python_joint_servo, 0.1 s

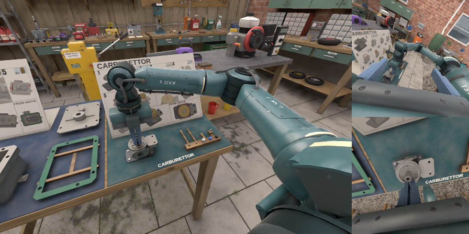R joints 89 29 -83 95 -85 97 75, 449 -90 86, -9 2 -100, -14 -99 -1, 3. L joints 53 32 -2 106 -64 87 -11, 414 144 354, 2 -99 -16, -97 -5 22, 110. Torso joints 352. Base. Camera 105 -42 430, 69 -39 -61, -49 -87 0
right.servo_j([1.545, 0.500, -1.444, 1.664, -1.486, 1.701, 1.313])
right.gripper.move(0.003)
left.servo_j([0.930, 0.563, -0.040, 1.852, -1.116, 1.525, -0.190])
left.gripper.move(0.110)
torso.move(0.352)
base.move(0.000, 0.000, 0.000)

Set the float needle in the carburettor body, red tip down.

right.servo_j([1.541, 0.494, -1.451, 1.658, -1.490, 1.701, 1.312])
right.gripper.move(0.000)
